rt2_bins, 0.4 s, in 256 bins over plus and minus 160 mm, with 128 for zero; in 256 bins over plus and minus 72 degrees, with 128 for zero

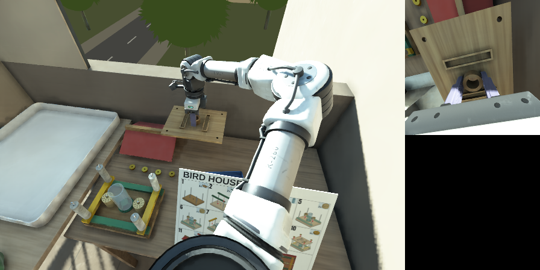R 812 86 207, 0 1 -100, 99 -11 0, 39. Base. Camera 250 7 718, 68 6 -73, 9 -100 0

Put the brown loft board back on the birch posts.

0 97 190 142 128 128 128 187 128 128 128
